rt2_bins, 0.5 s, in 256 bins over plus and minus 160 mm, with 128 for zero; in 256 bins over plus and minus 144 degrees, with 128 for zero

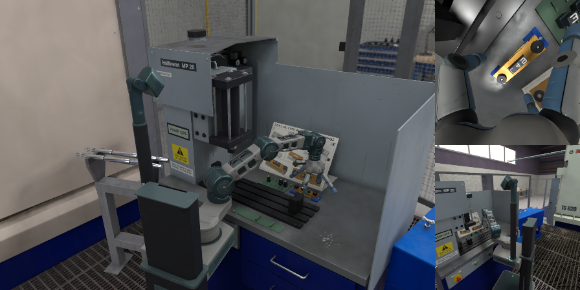R 639 -322 62, 0 0 -100, 97 -26 0, 116, tips 0 -67 158, 124 0 138, 0 68 158, -124 0 138. Base. Camera -967 -645 1034, 80 43 -42, 46 -89 -4

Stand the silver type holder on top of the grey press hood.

0 128 128 117 128 128 128 139 128 143 128 128 128 128 128 114 128 128 128 128 128 128 128
